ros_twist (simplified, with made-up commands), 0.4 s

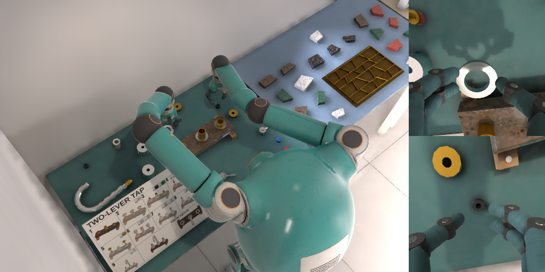R 607 -52 61, 1 -1 -100, 0 100 -1, 31, tips 0 -25 145, 12 23 147, -12 23 147. L 545 224 84, 1 2 -100, 0 -100 -2, 46, tips 0 33 145, 12 -30 147, -12 -31 147. Base. Camera -359 510 1545, 47 -24 -85, -44 -90 1

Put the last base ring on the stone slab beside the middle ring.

right_twist: {linear: {x: 0.000, y: 0.000, z: 0.000}, angular: {x: 0.00, y: 0.00, z: 0.00}}
right_gripper: {position: 0.032}
right_thumb: {thumb_x: 0.000, thumb_y: 0.000, thumb_z: 0.000}
right_index: {index_x: 0.000, index_y: 0.000, index_z: 0.000}
right_middle: {middle_x: 0.000, middle_y: 0.000, middle_z: 0.000}
left_twist: {linear: {x: -0.189, y: -0.045, z: 0.075}, angular: {x: 0.00, y: 0.00, z: 0.00}}
left_gripper: {position: 0.031}
left_thumb: {thumb_x: 0.000, thumb_y: 0.000, thumb_z: 0.000}
left_index: {index_x: 0.000, index_y: 0.000, index_z: 0.000}
left_middle: {middle_x: 0.000, middle_y: 0.000, middle_z: 0.000}
cmd_vel: {linear: {x: 0.000, y: 0.000}, angular: {z: 0.000}}
